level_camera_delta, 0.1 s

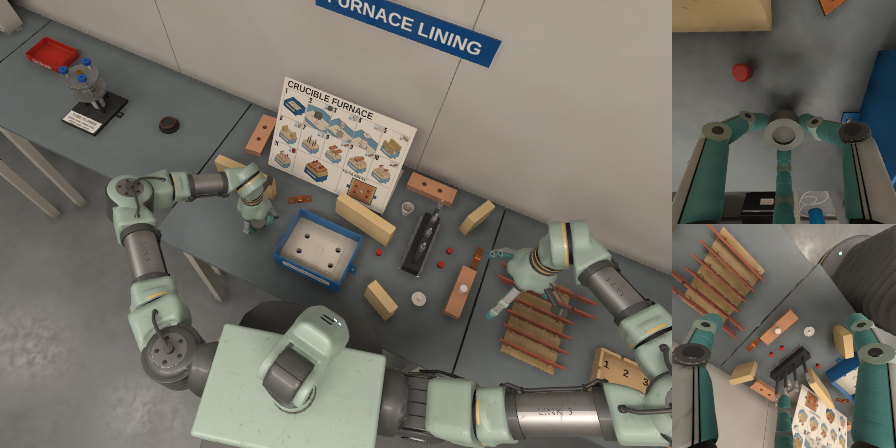R 435 862 288, 0 100 0, -98 0 19, 142, tips 0 -82 147, 71 41 147, -71 41 147. L -173 1140 573, 0 100 0, 100 0 8, 38, tips 0 27 146, 24 -13 146, -23 -14 146. Base. Camera 1953, 5 89 45, 100 -6 0

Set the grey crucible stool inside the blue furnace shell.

R500500500500500500500 L517448492500509500485t500491497i487507495m513507495 B500500500
